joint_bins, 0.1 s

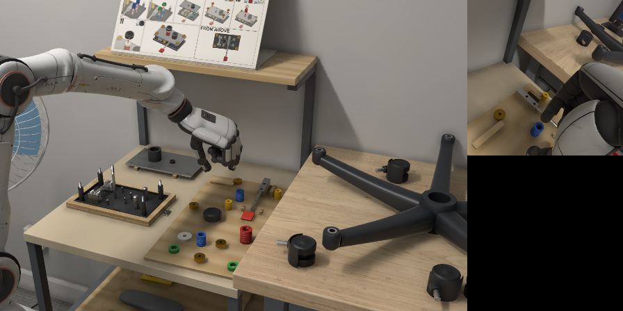R joints 9 11 100 -55 50 72, 688 -181 113, 21 3 -98, 42 -90 7, 25, tips 21 34 177, 21 99 178, 9 62 105, -14 57 93, -30 55 85. Torso joints 342. Base. Camera -494 -786 785, 81 39 -44, 43 -90 1

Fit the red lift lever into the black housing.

134 135 124 122 122 152 46 128 128 128 128 128 128 128 128 128 128 128 128 128 128 128 128 128 128 128
